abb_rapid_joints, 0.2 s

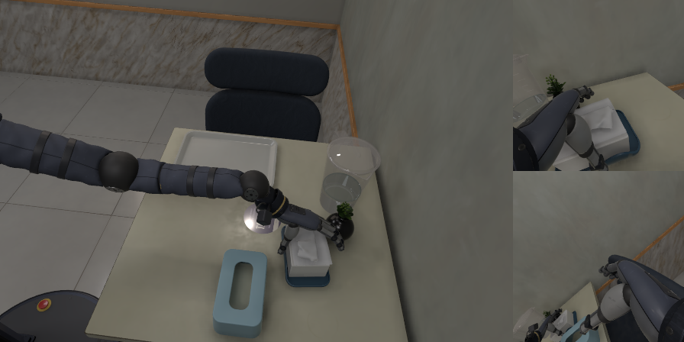R joints 15 17 -7 139 14 -71 92, 532 -148 276, 61 75 -26, 77 -63 0, 96, tips 15 -12 123, 21 106 124, 4 106 125, -13 107 122, -28 104 102. L joints 57 13 -19 39 39 -41 11, 813 227 52, 25 -38 -89, -96 -17 -20, 96, tips -3 21 116, 21 -122 114, 4 -126 120, -15 -124 114, -29 -120 90. Torso joints 609. Camera 695 -184 764, -4 68 -73, 99 11 4
T_ROB_R: MoveAbsJ [15.1,16.6,-6.6,138.6,14.2,-71.4,92.2], vmax, fine, tool0;
T_ROB_R: g_MoveTo 96.0;
T_ROB_R: Set_thumb [14.9,-12.0,123.1];
T_ROB_R: Set_index [21.1,105.6,124.2];
T_ROB_R: Set_middle [3.9,106.3,125.3];
T_ROB_R: Set_ring [-12.6,106.7,121.6];
T_ROB_R: Set_little [-28.2,104.3,102.2];
T_ROB_L: MoveAbsJ [56.8,13.2,-18.9,39.1,38.7,-41.3,10.7], vmax, fine, tool0;
T_ROB_L: g_MoveTo 96.0;
T_ROB_L: Set_thumb [-3.2,21.4,116.1];
T_ROB_L: Set_index [21.0,-122.4,113.6];
T_ROB_L: Set_middle [3.9,-126.5,120.1];
T_ROB_L: Set_ring [-15.1,-124.0,113.6];
T_ROB_L: Set_little [-29.2,-119.5,89.9];
Set_torso [609.4];

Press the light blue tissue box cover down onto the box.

T_ROB_L: Set_thumb [-4.1,22.7,115.5];
T_ROB_L: Set_index [21.0,-122.5,113.6];
T_ROB_L: Set_middle [3.7,-131.6,118.4];
T_ROB_L: Set_ring [-15.0,-127.4,112.2];
T_ROB_L: Set_little [-29.1,-119.8,90.3];
